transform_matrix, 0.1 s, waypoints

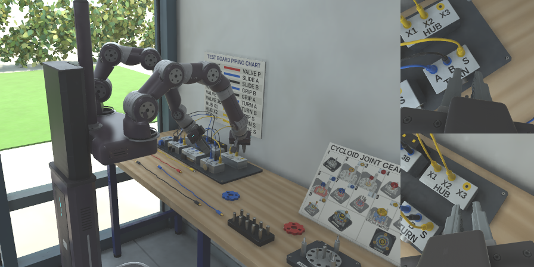R 610 -128 868, 47 41 -78, 67 -74 1, 19. L 478 -36 863, 48 -34 -81, -66 -74 -8, 19. Base. Camera -572 -1418 1517, 56 77 -31, 81 -59 1
right matrix: 0.573 0.669 0.473 0.610 0.525 -0.743 0.415 -0.128 0.629 0.011 -0.777 0.868; gripper: 0.019
left matrix: 0.576 -0.665 0.476 0.478 -0.580 -0.743 -0.336 -0.036 0.577 -0.083 -0.813 0.863; gripper: 0.019
base: 0.000 0.000 0.000

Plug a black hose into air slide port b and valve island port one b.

right matrix: 0.633 0.699 0.332 0.501 0.652 -0.713 0.257 -0.162 0.417 0.054 -0.907 0.891; gripper: 0.022
left matrix: 0.305 -0.900 0.311 0.433 -0.907 -0.374 -0.193 0.015 0.290 -0.223 -0.931 0.859; gripper: 0.036
base: 0.000 0.001 0.000
